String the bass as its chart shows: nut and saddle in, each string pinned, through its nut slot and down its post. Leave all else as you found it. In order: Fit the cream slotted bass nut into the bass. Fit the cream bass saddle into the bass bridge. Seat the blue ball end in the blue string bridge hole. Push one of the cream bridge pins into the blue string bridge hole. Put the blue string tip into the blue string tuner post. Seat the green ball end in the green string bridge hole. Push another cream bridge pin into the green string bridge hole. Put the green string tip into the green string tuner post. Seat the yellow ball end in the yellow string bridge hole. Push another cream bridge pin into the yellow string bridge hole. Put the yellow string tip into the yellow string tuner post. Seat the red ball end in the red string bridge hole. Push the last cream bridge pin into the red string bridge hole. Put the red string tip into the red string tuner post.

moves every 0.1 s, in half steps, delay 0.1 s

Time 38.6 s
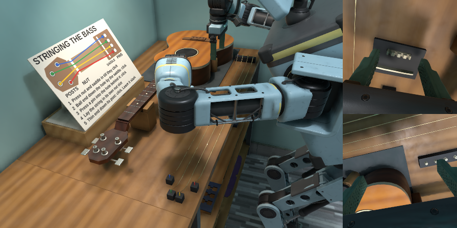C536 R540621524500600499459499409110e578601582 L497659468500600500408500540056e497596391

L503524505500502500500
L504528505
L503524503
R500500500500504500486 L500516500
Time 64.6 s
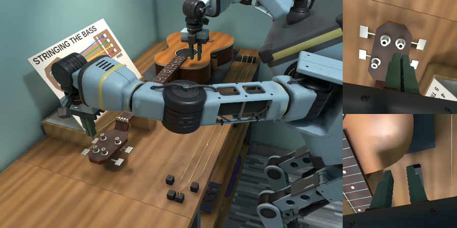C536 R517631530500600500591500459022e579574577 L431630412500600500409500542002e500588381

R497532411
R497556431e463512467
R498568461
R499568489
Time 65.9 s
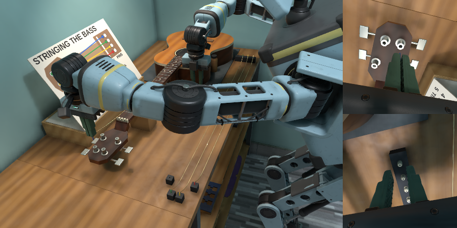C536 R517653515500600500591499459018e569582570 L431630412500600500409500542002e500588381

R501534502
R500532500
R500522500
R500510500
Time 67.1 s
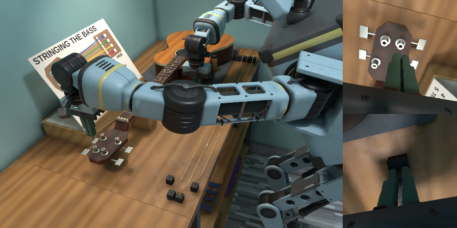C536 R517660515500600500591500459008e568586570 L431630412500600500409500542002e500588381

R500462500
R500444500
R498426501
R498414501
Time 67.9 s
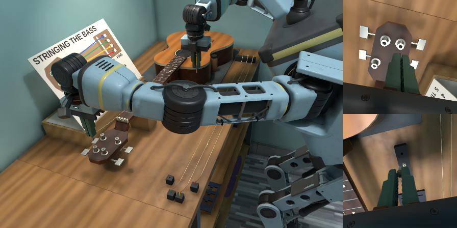C536 R517628520500600500591500459008e575570572 L431630412500600501409500542002e500587381

R505482597
R506494603
R506498603
R506498603
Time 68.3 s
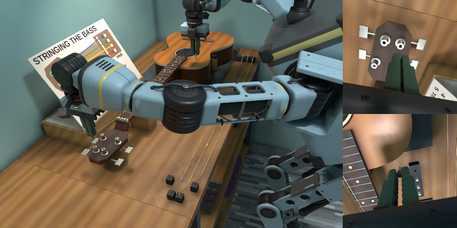C536 R518625542500600499591500459008e585573582 L431630412500600500409500542002e500588381

R506498603
R506500603
R506500603
R503498602e527506516
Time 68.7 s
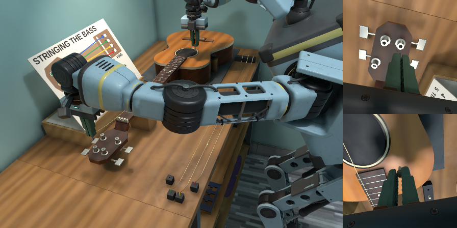C536 R519625562500600499591499459008e591575587 L431630412500600500409500542002e500588381

R503496602e524506513
R505496601e518508511
R506498603e510508508
R504500604e504508505
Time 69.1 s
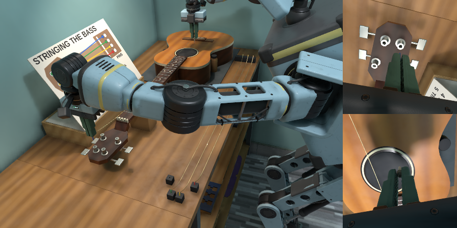C536 R520624585500600499591500460008e596577590 L431630412500600500409500542002e500588381

R504498604e498508501
R506498603e492506497
R504498599
R502498591
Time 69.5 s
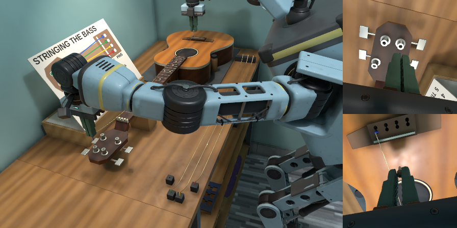C536 R521624611500600499591500459008e594579590 L431630412500600500409500542002e500588381

R502506576
R501516555
R500522533
R500524513
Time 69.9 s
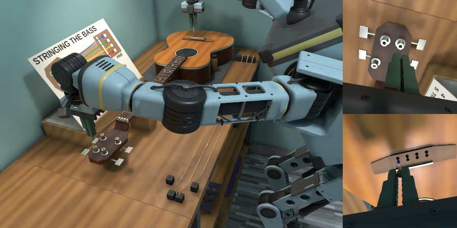C536 R521627624500600500591500459008e589582588 L431630412500600500409500542002e500588381

R499516503500500500500
hold
R499502498
hold
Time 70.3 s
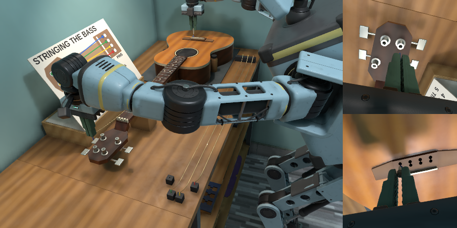C536 R521629624500600500591500460008e589583588 L431630412500600500409500542002e500588381

hold
R500510500
R500520500
R500526500
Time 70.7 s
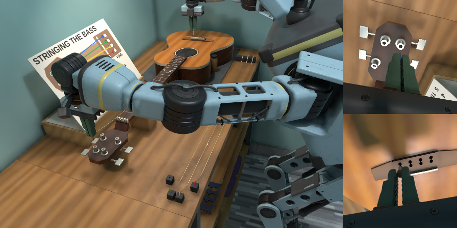C536 R521631624500600500591500460008e589584588 L431630412500600500409500542002e500588381

R500524500
R500524500
R500526500
R500530500
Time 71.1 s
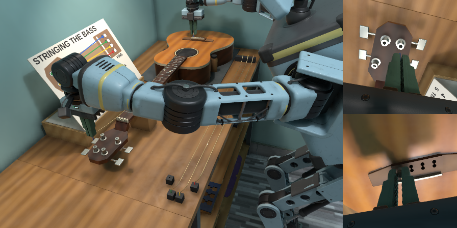C536 R521636624500600500591500459008e590586589 L431630412500600500409500542002e500588381

R500528500
R500526500
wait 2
R500508500
R498500501499500498510 L499502503
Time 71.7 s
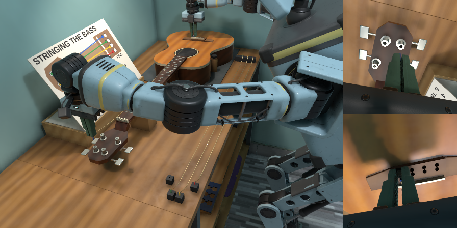C536 R521638624499600500591501459008e590587590 L431630412500600500409500542002e500588381

R498498501499500498503 L502506510
L507510515
R502496499 L508514516
R500492500 L508516518
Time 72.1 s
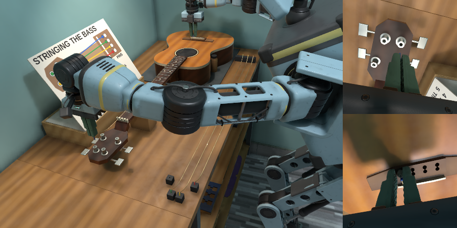C536 R521637624500600500591500459011e590587589 L432632414500600500409500542002e500589381

L508516518
L508514518
L507510521
L508506523
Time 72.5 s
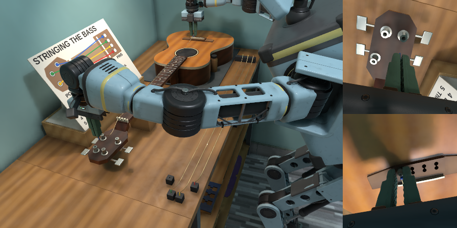C536 R521636624500600500591500459011e590587589 L433635418500600500409500542002e500590380

L505502524
L498500525
L496500524
L495502522
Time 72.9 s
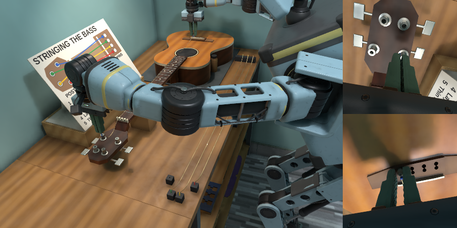C536 R521636624500600500591500459011e590587589 L434635424500600500409500542002e499590384

L495510513
L497518503
L499522498
L499520498
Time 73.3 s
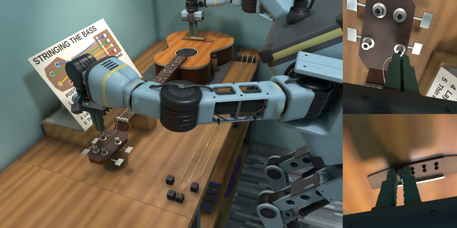C536 R521636625500600500591500459011e589587589 L433638426500600500409500542002e499591386

L499526498
L499526498
L499524498
hold
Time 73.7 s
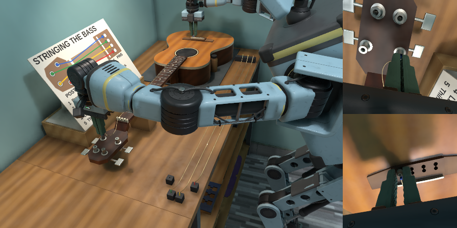C536 R521636625500600500591500459011e589587589 L433641426500600501409499542002e499592385

hold
R499484498 L499506498
R503470497 L499500498497498499510
R522466490
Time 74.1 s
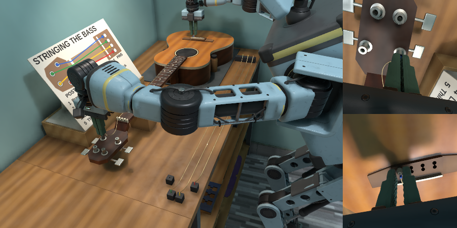C536 R522633624500600500591500459011e590585589 L433641426500600500409500541011e499592386

R546472481500500500507 L500496500500500500500
R572484474 L501484502
R583498466500500500500 L503472501
R590504461e608502530 L512468488
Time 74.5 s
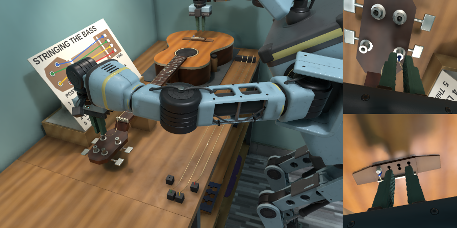C536 R535629619500600501591500459018e609583597 L433638426500600500409500541012e499591386

R594504459500500500500e607506521 L524468471500500500508
R597504458e603512514 L539480451
R599504457501500497500e598520508 L555494437
R597504458 L562502430500500500500
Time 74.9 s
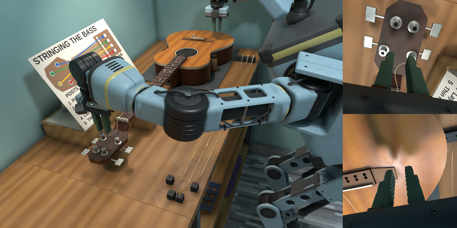C536 R557630610500600502591501459018e633586600 L442634417500600500409500541020e503590371

R598504459 L563504427
R598508459499500498500 L566508428
R594512461 L567510430
R574538470502500499500 L569518435497500499500e561512426
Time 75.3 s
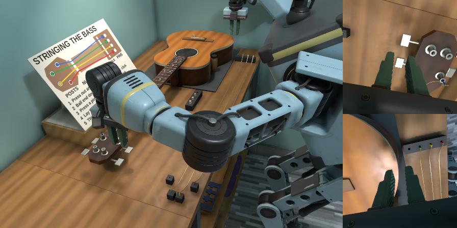C536 R575632602501600503591500460018e648592600 L454635403499600500409499541020e512592356

R548570480 L574526440e565510431
R524580489 L575532448
R509572496499500498500 L576538454
R502558499501500497500 L574542459
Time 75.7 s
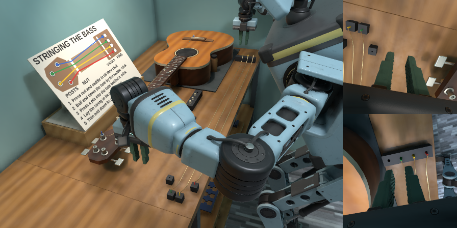C536 R585648599501600504591500459018e661600596 L473642389499600499409500541020e529596337

R500540500 L572540460
R500522500 L560540468500500500500
L546540476
L528536485
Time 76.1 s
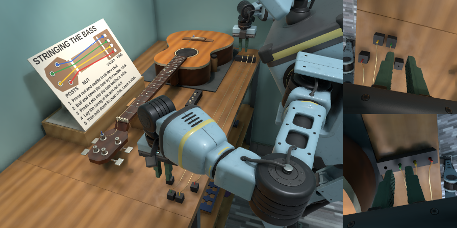C536 R585654599502600504591500459018e661600596 L487651382499600499409499541020e542600328

L512530492
L502520499
hold
L500500500498500501500
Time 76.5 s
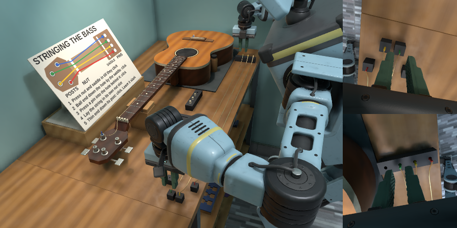C536 R584653599502600504591500459018e661600596 L488655381499600499409500541020e544600328

hold
R500500500500500500497 L500500500500500500496
R500506500500500500497 L500508500
R500516500 L500516500
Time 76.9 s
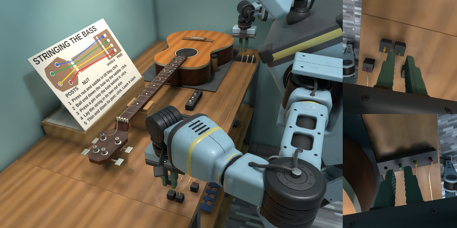C536 R584654599502600504591500459015e661600596 L488655381499600499409499541016e544600328

R500524500 L500524500
R500526500 L501528502
R500522500 L500524500
R500516500 L500518500
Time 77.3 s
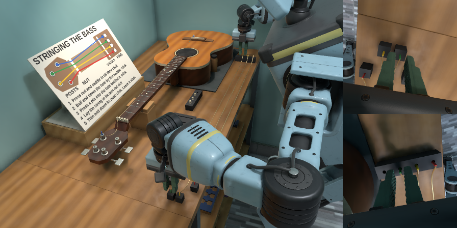C536 R584659599502600504591500459015e661601596 L488661381499600499409500541016e544600328

R500510500 L500510500
hold
hold
R502500499500500500485 L500500500500500500484
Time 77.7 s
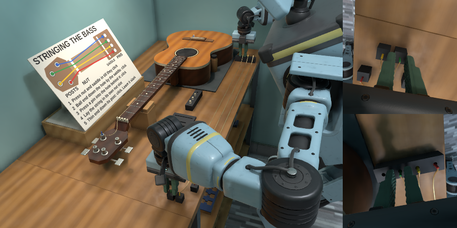C536 R584660599502600504591500459015e661601596 L488662381499600499409500541016e544600328

hold
R500500500
hold
hold
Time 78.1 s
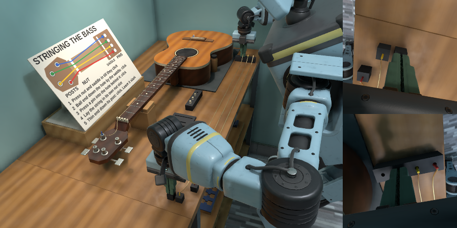C536 R585660599502600504591500459003e661601596 L488662381499600499409500541002e544600328

R500490500 L500490500
R500476500 L500478500
R500460500 L500462500
R500448500 L500446500
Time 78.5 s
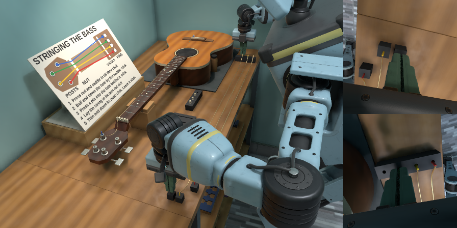C536 R585657599502600504591500459003e661601596 L488659381499600499409500541002e544600328

R501432502 L502430499
R499418503 L502416499
R493410503 L495408503
R485406505 L487408506
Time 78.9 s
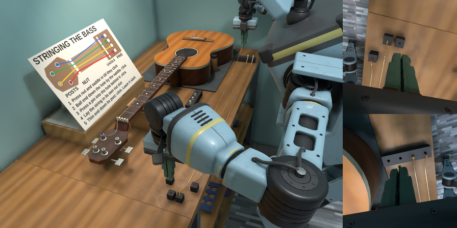C536 R584638599502600504591500459003e659598597 L488639381498600499409499541002e543599328

R466414513498500501500 L467416511501500497500
R446430521 L448426515
R427450529e426456512 L427446523e437474544
R416468532500500500500e418454509 L414468528e436470552
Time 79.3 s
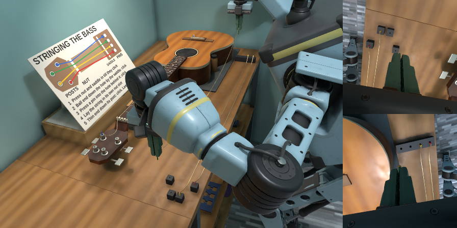C536 R573622603501600503591500460003e646590600 L477623385500600499409500541002e531594336

R410482535498500501500e414458504 L408480529
R408490535e416466499 L407488527501500502500
R407490536e413468494 L405490528
R407492536501500502500 L405490528
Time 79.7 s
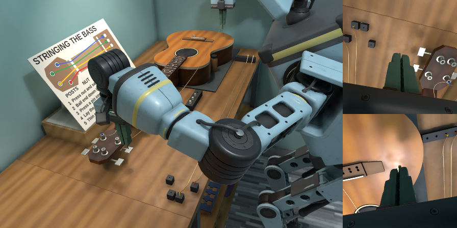C536 R556618609502600501592499460003e632584600 L459620390501600500409501541002e520590346

R407492536 L406490530
R409492537501500502500 L406494530
R417504534 L413504527
R427518529501500502500 L424518522501500502500
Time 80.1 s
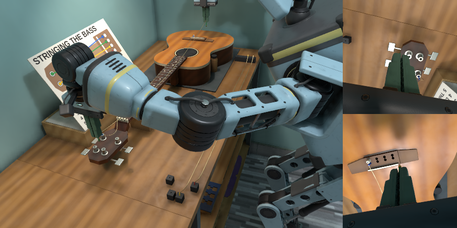C536 R535616617501600500592499460003e610579596 L439618397501600500409500541002e507586364

R446534522 L441534516
R467548515499500503500 L464550508
R486552508 L483552501
R497540503 L496540500
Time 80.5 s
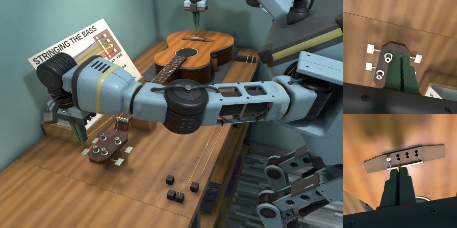C536 R525626621500600499592500460003e596583591 L428627400500600500409500541002e501588379

R500524500 L500524500
R500510500
hold
hold
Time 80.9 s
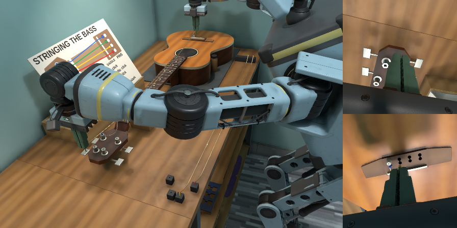C536 R525629621500600500591500460003e596584592 L428630400500600500409500541002e501589378

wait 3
R501510502
R503520501
R502526499
R500524500
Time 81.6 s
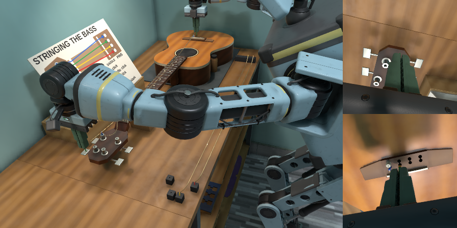C536 R525631621500600500591500460003e597585592 L428630400500600500409500541002e501589378

R500524500
R500524500
R500528500
R500526500
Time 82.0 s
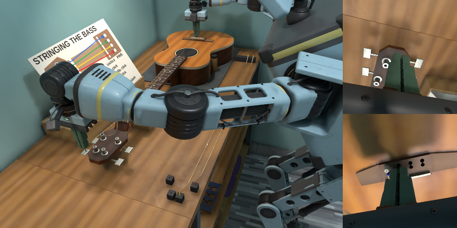C536 R525636621499600500592501460003e597587593 L428630400500600500409500541002e501589378

R500524500 L498502501
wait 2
R501514502499500498500
hold
R501512502
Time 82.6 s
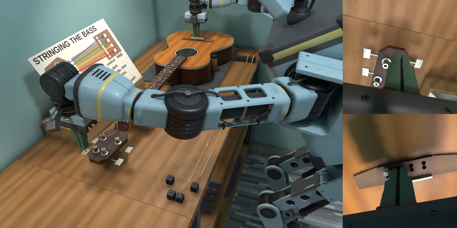C536 R525638621499600500592501460003e597588593 L428630400500600500409500541002e501589378

R501506502
R501500502499500498510
R500500500499500498507
hold
hold
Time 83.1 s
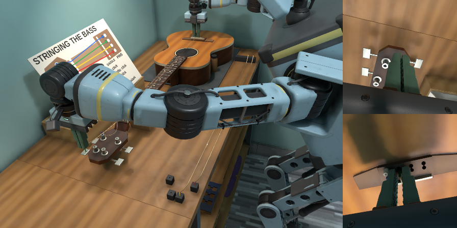C536 R525638621500600500592499460009e597588593 L428630400500600500409500541002e501589378

R500496500
R500484500
R498470496
R496464478e507478497
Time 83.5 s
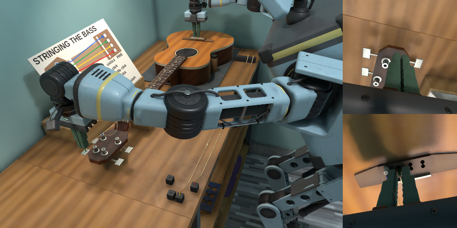C536 R525635621500600500592499460009e597587593 L428630400500600500409500541002e501589378

R494466454e513474499
R493480426
R491496408500502500513
R489502399
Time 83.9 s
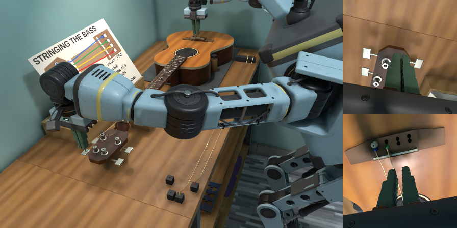C536 R523630605500600500591500459016e599583593 L428630400500600500409500541002e501589378

R490502397500500500500
R490500397
R488500398
R488502398
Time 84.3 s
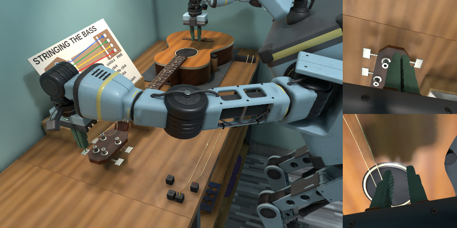C536 R522630585500600501591500459022e599582593 L428630400500600500409500541002e501589378

R488504398e473488484
R488502398e468482479
R488500398
R491502399
